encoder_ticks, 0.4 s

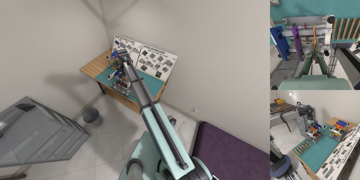R joints -57 97 138 138 0 -97 57, 451 611 205, 1 0 -100, 0 -100 0, 0. Torso joints 647. Base. Camera 15 210 826, 47 32 -82, 56 -83 0
1402,3157,138,138,2045,941,2692,0,647,0,0,2048

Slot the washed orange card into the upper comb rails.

1402,3147,138,137,2045,951,2692,0,647,0,0,2048
